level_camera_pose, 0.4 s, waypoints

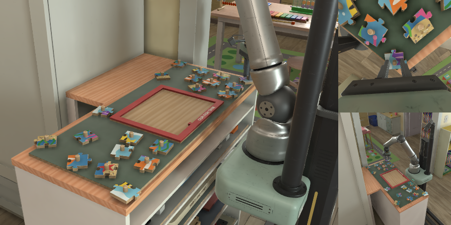R 330 608 1492, 0 100 0, -32 0 95, 30. Base. Camera 643, 1 46 89, 100 -3 0
R583652623500600500468500595030 B500500500

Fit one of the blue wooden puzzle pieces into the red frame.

R583652623500600500469500595000
